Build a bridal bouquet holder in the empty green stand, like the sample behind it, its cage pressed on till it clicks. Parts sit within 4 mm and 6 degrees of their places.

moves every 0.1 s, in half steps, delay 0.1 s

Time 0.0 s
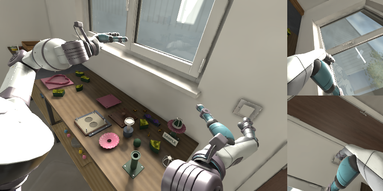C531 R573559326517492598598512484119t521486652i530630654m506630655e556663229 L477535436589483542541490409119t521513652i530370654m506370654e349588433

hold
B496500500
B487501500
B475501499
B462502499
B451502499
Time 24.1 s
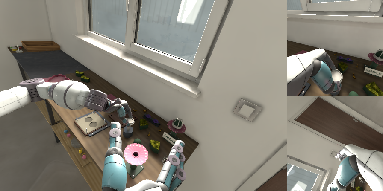C531 R514559297518492598598512483119t521486652i530630654m506630655e496663200 L503636396555583492486500401028t521476653i522410654m508446581e365619416

L500444500m500498498e506474501
L498426498500502500500e510464500
L496412485e514462498
L495410469500504500500e525464494
L494422444500506500500e525466494
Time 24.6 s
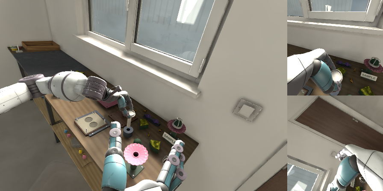C531 R514559297518492598598512483119t521486652i530630654m506630655e496663200 L502618394555583492485500401029t521476653i522410654m508444579e367612416

L491438423500510500500
L491448411500512500500
L488458405500512500500
L488470405500510500500e534480490
L488482405500512502500e535478488
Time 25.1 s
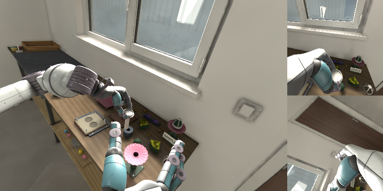C531 R514559297518492598598512483119t521486652i530630654m506630655e496663200 L499603372554583487476500403029t521476653i522410654m508444579e376605413

L489494413500512502500
L491502423500508500500
L494506442500506500500
L495506459500506502500
L498504477
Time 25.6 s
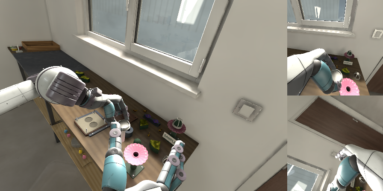C531 R514559297518492598598512483119t521486652i530630654m506630655e496663200 L497602351553583483469501405029t521476653i522410654m508444579e384603410

L499502494498502500500
hold
L500500502
L504498499
L522500492500500498500
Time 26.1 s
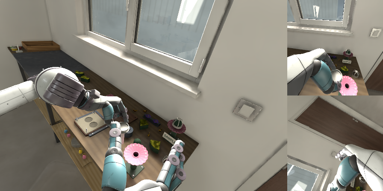C531 R514559297518492598598512483119t521486652i530630654m506630655e496663200 L497603350553583482467500406029t521476653i522410654m508444579e385603410

L544502483499500496500e533496485
L558504480499500494500
L561502478499500494500
L552506481499500494500
L537510486499500494500
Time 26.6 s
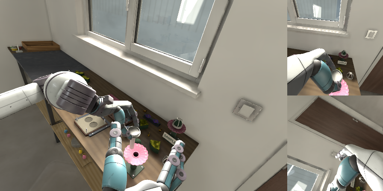C531 R514559297518492598598512483119t521486652i530630654m506630655e496663200 L509603345556581481467500406029t521476653i522410654m508444579e394603406

L524516492
L513522496
L506526499e500510500
L502526498e493508505
L498522500
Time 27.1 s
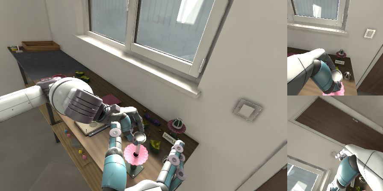C531 R514559297518492598598512483119t521486652i530630654m506630655e496663200 L514609343557580481467501406029t521476653i522410654m508444579e398607404

L498520500
Lt502488499
hold
hold
L500502500
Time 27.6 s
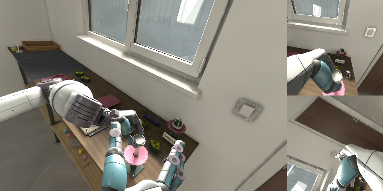C531 R514559297518492598598512483119t521486652i530630654m506630655e496663200 L514612343558579481467501406029t522476653i522410654m508444579e397608404

hold
hold
L500518500
L500540500
L500556502
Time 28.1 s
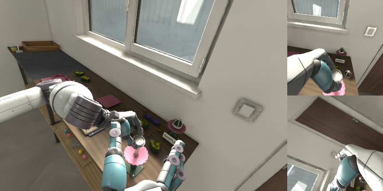C531 R514559297518492598598512483119t521486652i530630654m506630655e496663200 L514615343557580481467501406029t522476653i522410654m508444579e397609404

L500558502e489526504
L500558500e489522504
L500548498
L500538498
L500524500t500488498
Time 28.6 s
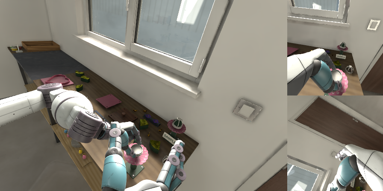C531 R514559297518492598598512483119t521486652i530630654m506630655e496663200 L514629343558579481467501406029t522476653i522410654m508444579e395617405

hold
hold
L500500500
hold
Lt500491499i501509499
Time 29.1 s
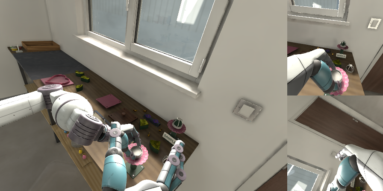C531 R514559297518492598598512483119t521486652i530630654m506630655e496663200 L514631343558579481467501406029t522476653i522410655m508444579e394618406

Lt500497500i500503500
Lt500501500i500499500
hold
Lt500501500
Li500499500
